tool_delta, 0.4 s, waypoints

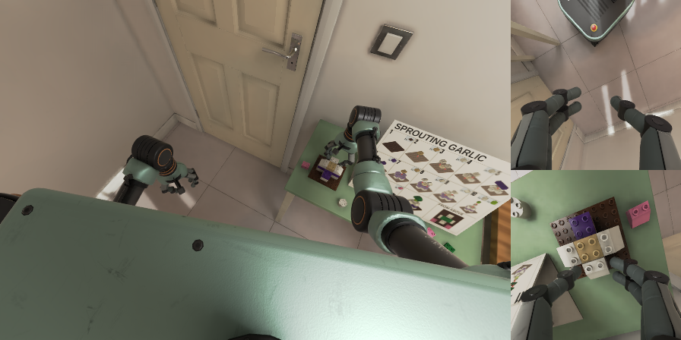R 331 723 397, -3 100 -7, -67 3 74, 43, tips 0 -30 146, 12 28 147, -12 32 147. L -254 663 255, 0 100 0, -86 0 -52, 42, tips 0 30 146, 12 -29 147, -12 -28 146. Base. Camera 1531, 0 90 43, 100 0 0

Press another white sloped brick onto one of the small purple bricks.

R496492479500500500498t500500499i500501500m500496500 L500500500500500500500t500499500i500500500m500500500 B500500500
